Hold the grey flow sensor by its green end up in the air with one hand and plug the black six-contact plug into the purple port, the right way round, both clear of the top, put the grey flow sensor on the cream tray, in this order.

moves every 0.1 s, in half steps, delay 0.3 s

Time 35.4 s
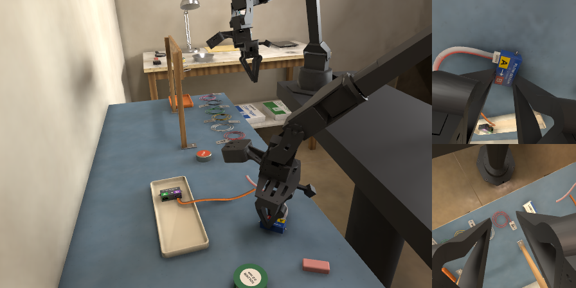C527 R523561470516597483506482402037 L520603366482598508468502405024

L490478497
L491478498502498507500
hold
hold
L492478501502500507520
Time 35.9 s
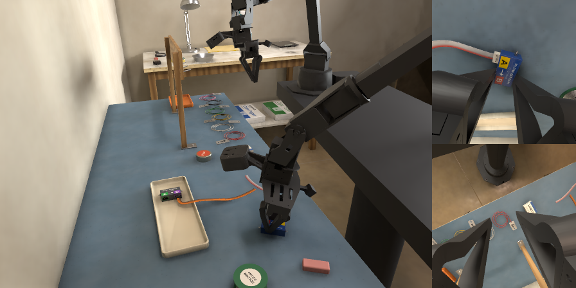C527 R523561470516597483506482402037 L519603364480598504486502401024

hold
hold
hold
hold
L493476502
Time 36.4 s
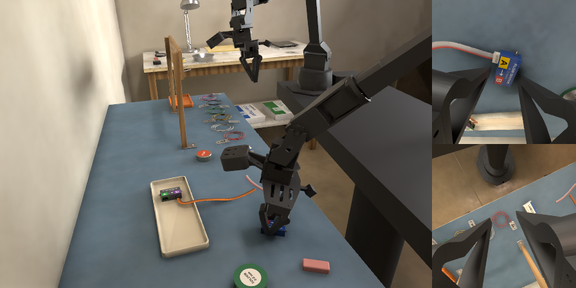C527 R523561470516597483506482402037 L519603363480598504486501401044

L495472503502498504500
L499458502
L503438500
L511410499503502505500
R498472499 L524388496
L540376492
L551374488
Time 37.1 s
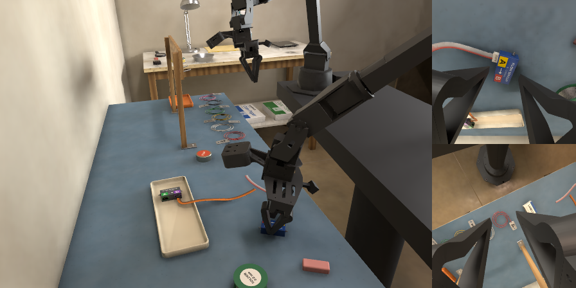C527 R523561470516597483506482402037 L520600363480598504486501401044

L547388487
L537410489
L521438494
hold
hold
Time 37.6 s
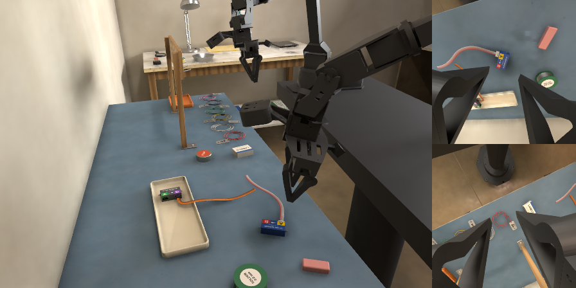C527 R523561470516597483506482402037 L528580361480598505486502401044

hold
hold
hold
hold
hold
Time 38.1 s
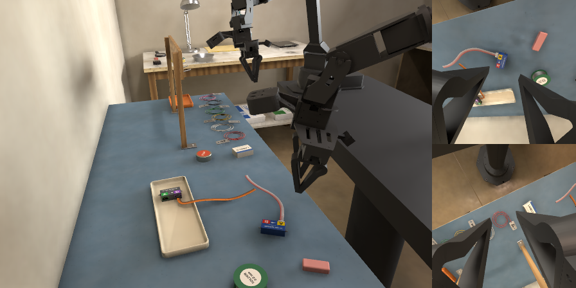C527 R523561470516597483506482402037 L530576360480598504486502401044

hold
hold
hold
hold
hold
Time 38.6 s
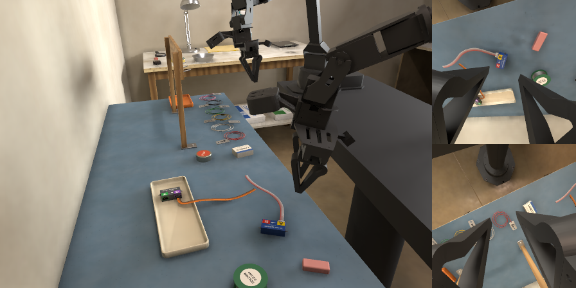C527 R523561470516597483506482402037 L530576360480598504486502401044

done
